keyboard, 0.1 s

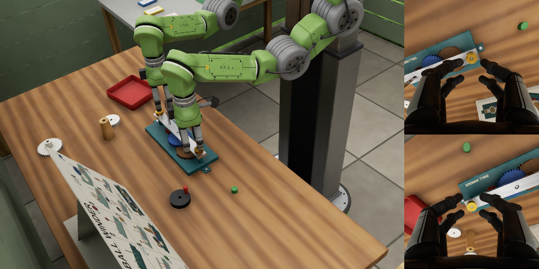R -207 832 1093, 0 100 -1, 21 -1 -98, 30, tips 19 -23 147, 18 23 146, -18 22 146, -18 -23 146. L -113 833 896, 0 100 0, 21 0 -98, 30, tips 19 23 147, 18 -23 146, -18 -23 146, -18 23 146. Base. Camera 1780, -7 67 74, 100 10 0

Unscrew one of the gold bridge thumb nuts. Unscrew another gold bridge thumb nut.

R> f3 L> f3
